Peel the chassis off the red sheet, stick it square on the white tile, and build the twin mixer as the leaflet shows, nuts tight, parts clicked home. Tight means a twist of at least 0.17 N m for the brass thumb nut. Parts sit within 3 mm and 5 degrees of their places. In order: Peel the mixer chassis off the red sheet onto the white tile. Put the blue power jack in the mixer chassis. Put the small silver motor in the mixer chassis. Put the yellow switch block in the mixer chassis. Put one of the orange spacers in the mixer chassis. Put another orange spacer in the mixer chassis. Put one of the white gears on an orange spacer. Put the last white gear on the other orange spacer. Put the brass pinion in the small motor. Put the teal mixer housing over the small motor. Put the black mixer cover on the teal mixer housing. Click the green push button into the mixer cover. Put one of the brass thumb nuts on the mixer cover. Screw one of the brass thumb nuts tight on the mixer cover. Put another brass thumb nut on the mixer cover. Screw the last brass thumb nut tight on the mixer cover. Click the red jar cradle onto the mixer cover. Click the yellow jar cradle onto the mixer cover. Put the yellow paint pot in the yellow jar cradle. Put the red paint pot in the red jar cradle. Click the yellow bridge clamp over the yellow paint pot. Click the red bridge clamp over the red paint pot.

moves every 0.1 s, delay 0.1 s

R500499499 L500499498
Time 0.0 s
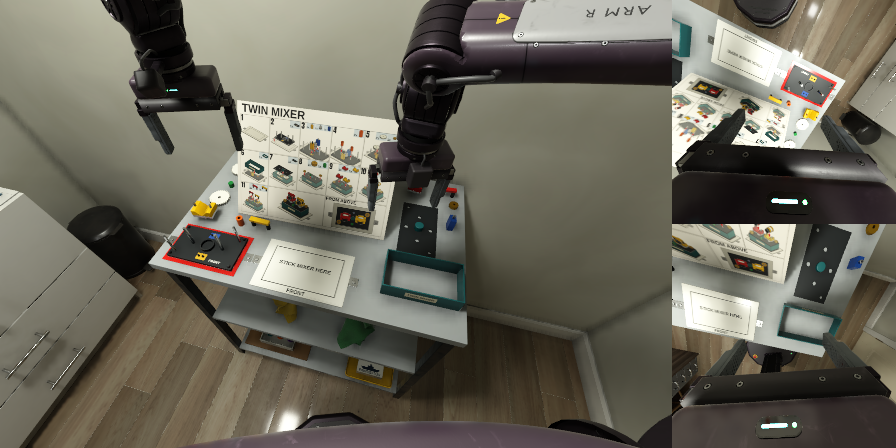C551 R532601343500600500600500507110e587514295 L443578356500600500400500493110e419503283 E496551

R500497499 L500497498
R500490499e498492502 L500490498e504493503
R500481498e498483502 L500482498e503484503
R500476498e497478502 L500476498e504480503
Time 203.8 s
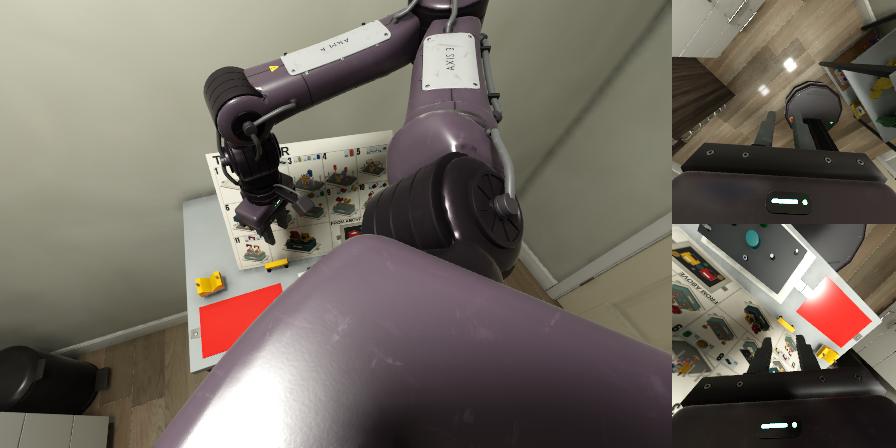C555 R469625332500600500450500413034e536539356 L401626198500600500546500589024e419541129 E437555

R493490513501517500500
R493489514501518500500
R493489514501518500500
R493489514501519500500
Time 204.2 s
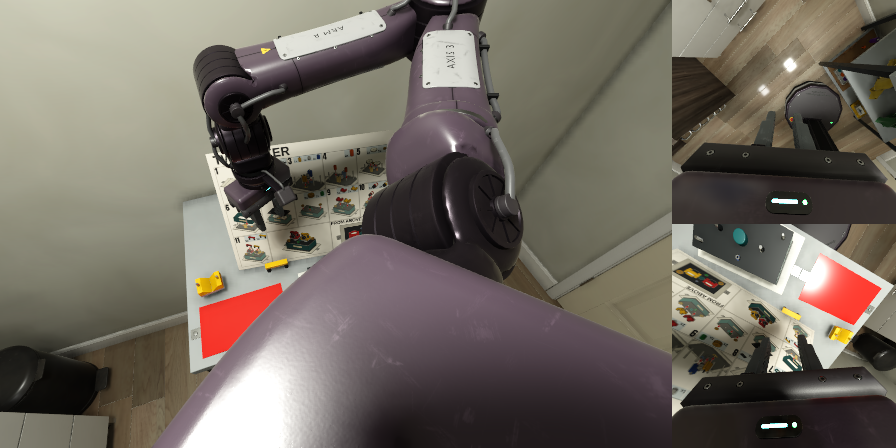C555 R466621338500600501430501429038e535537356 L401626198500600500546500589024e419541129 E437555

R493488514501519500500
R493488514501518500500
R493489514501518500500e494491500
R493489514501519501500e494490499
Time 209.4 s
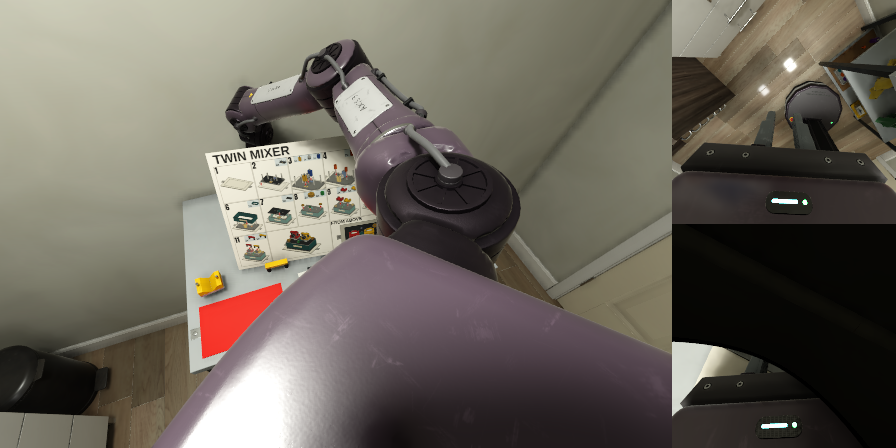C555 R448667401492599507567500575038e505558356 L401626198500600500546500589024e419541129 E437555

R501506499
hold
hold
R500498499500500500462
hold
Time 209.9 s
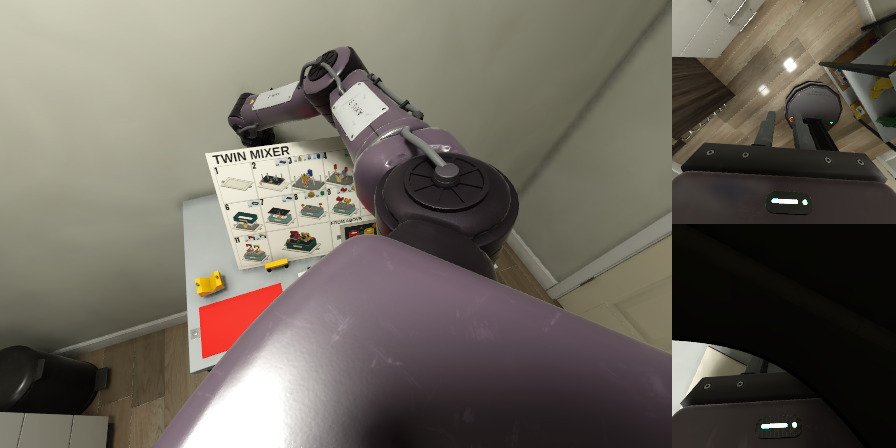C555 R448669401492599507567500575038e504560355 L401626198500600500546500589024e419541129 E437555

R501499499
hold
hold
hold
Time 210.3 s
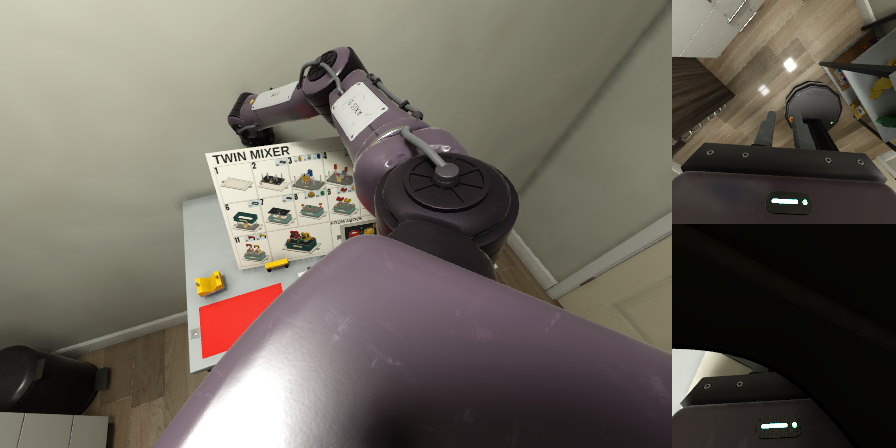C555 R448669401492599507567500575024e503560355 L401626198500600500546500589024e419541129 E437555

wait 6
R501486498
R502474498500499500500e506483503
R503470497499496500500
R504473494499493500500
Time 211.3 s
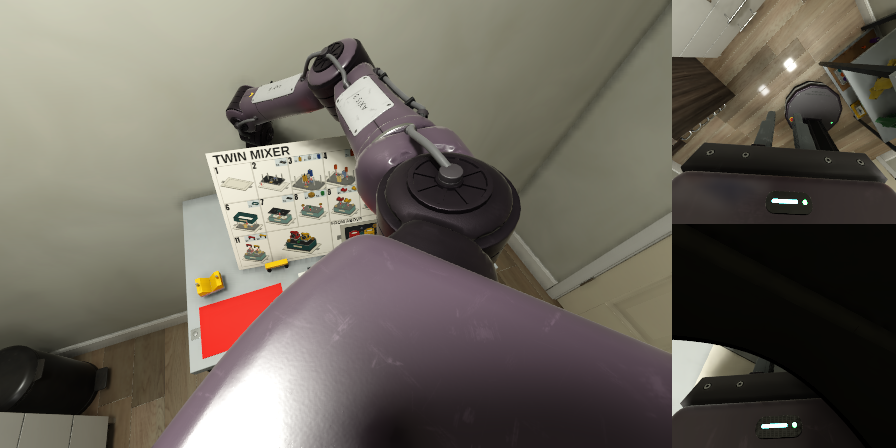C555 R448664401492599507566500575024e506557356 L401626198500600500546500589024e419541129 E437555

R504476492498491501500
R505476492497488501500
R505475492497486501500
R505474491498486501500
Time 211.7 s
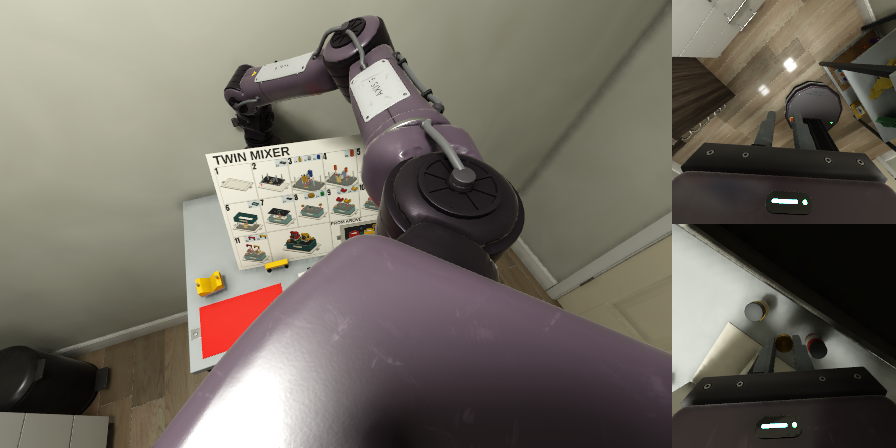C555 R450653399490599503555503584024e512551357 L401626198500600500546500589024e419541129 E437555

R504472492498487501500
R503470493498488501500
R502462493500487500500
R502455492501486500500e507482499
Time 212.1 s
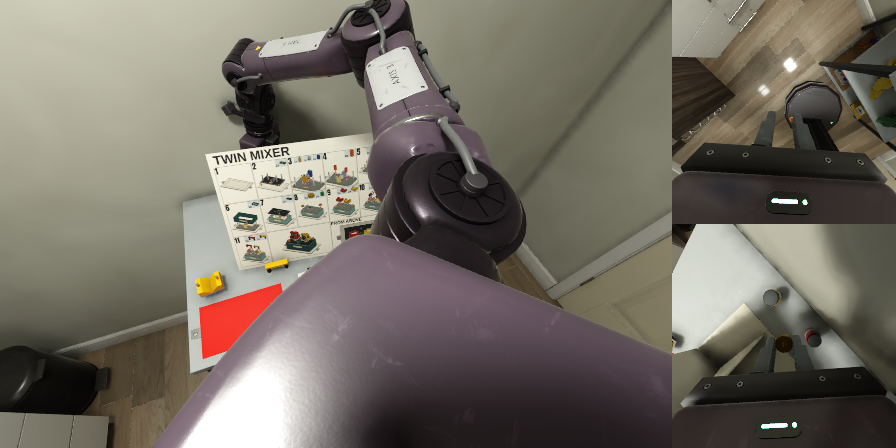C555 R451641396488599498537506593024e518546358 L401626198500600500546500589024e419541129 E437555

R501450490502487500500e506479498
R501449487502488499500
R502450484502488499500
R502454482503488499500
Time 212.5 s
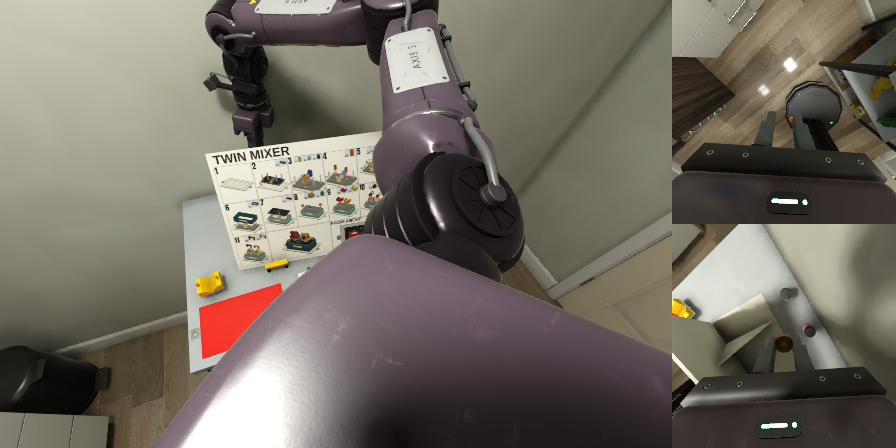C555 R451620392489599498517504598024e523537357 L401626198500600500546500589024e419541129 E437555

R502463482502490499500e503485497
R502472482501493499500e501482496
R503479481501494499500e501483496
R504485479501494498500e502485496
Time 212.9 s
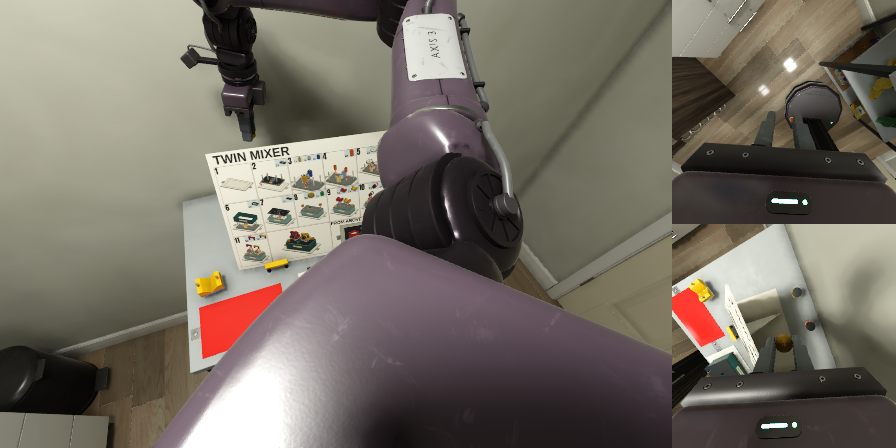C555 R452604384490600500502500600024e526531356 L401626198500600500546500589024e419541129 E437555

R505491477501494498500e502487496
R506496475501494498500e502491497
R506501473500493497500e501494498
R507506472500493497500e500496499
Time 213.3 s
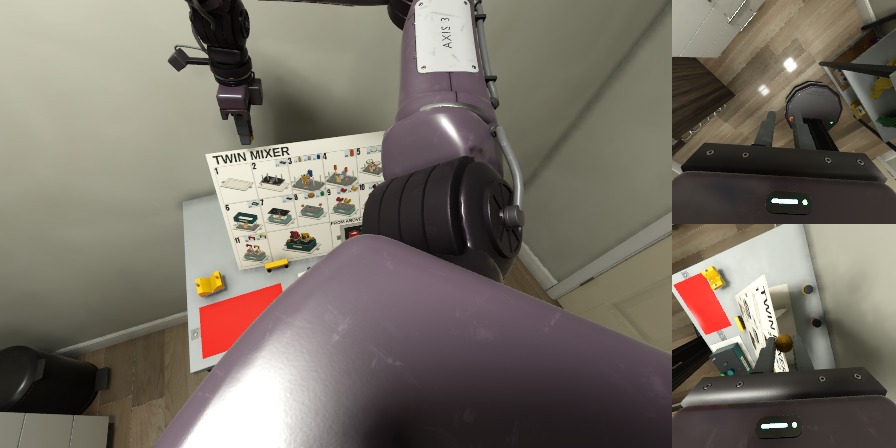C555 R454600375493600501492498600024e529526354 L401626198500600500546500589024e419541129 E437555

R509513467500492496500
R512520461500491495500
R515525459500490496500
R517527458500490497500
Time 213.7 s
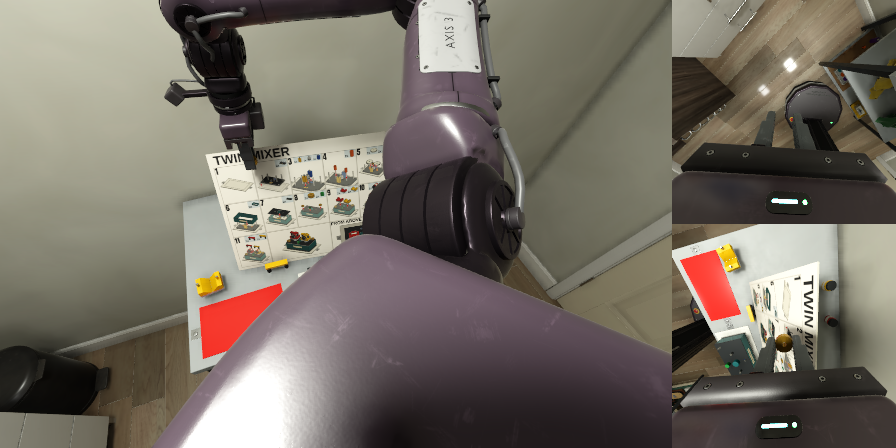C555 R457606360499600501480499598024e530527354 L401627198500600500546500589024e419541129 E437555

R519528458500489499500
R520527460499489500500
R520524463499491501500e508509501
R518522468499492501500
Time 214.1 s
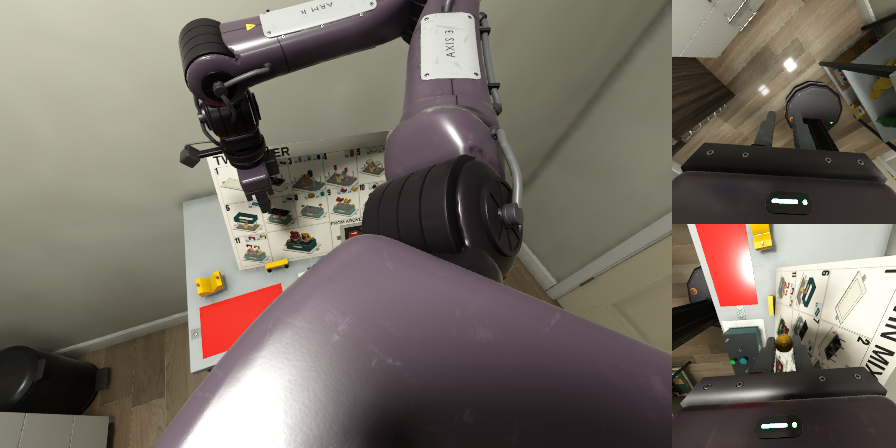C555 R465618342502600501464499593024e533532356 L401627198500600500546500589024e419541129 E437555

R513516476499494501500
R509511484499496500500e500510502
R505505492
hold
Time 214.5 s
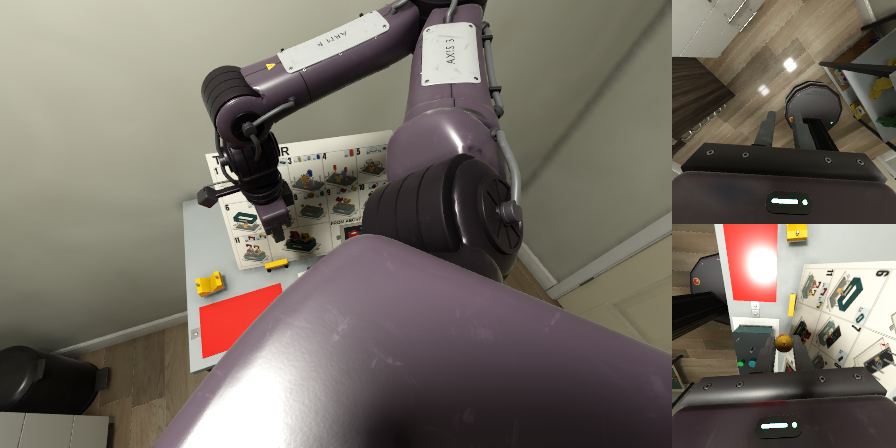C555 R470626331501600501456500590024e535536356 L401626198500600500546500589024e418541129 E437555

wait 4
R501500500
hold
hold
hold
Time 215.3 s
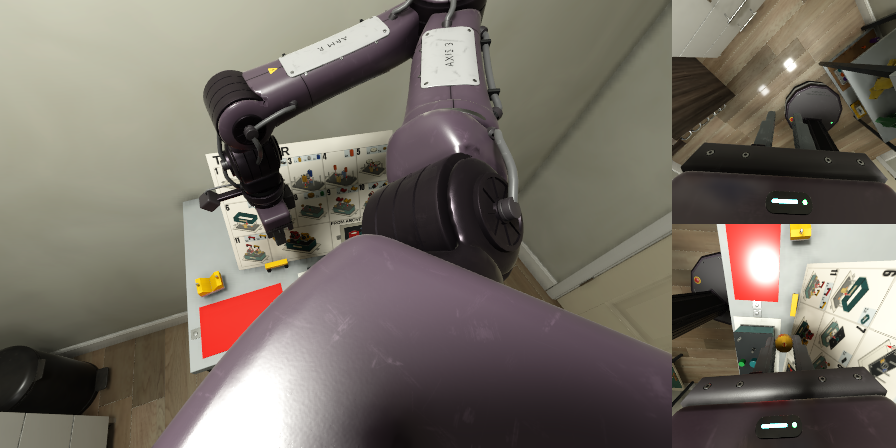C555 R471626331501600500455500589024e536537356 L401626198500600500546500589024e419541129 E437555

B498497496
B491488483
B482476466
B473465452
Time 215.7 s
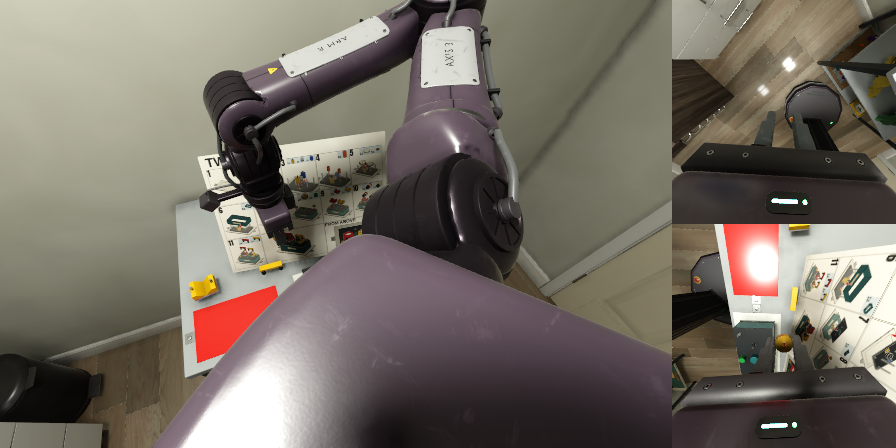C555 R472626331502600501455500589024e535536357 L402627199501600500546499589024e421541129 E437555

B467459442
B465456438
R502499499500500501500 B467458441
B472464449
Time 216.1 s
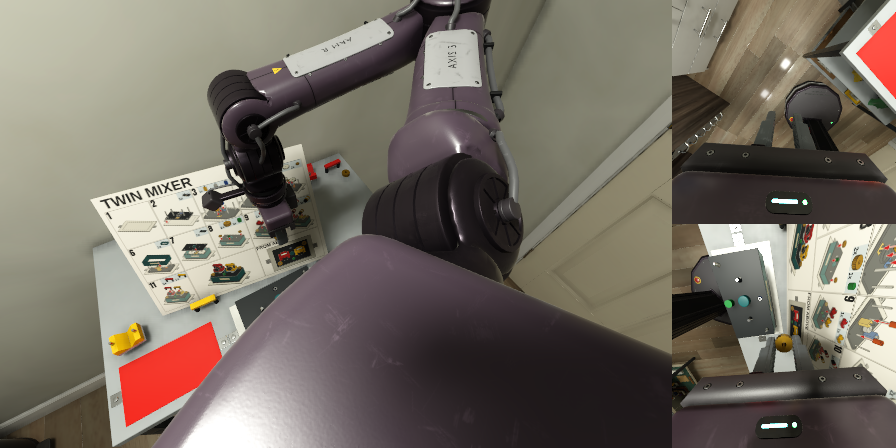C555 R471626330500600500455500590024e530537354 L401626198500600499546501589024e417541124 E437555

B479474462
B489486479
hold
hold
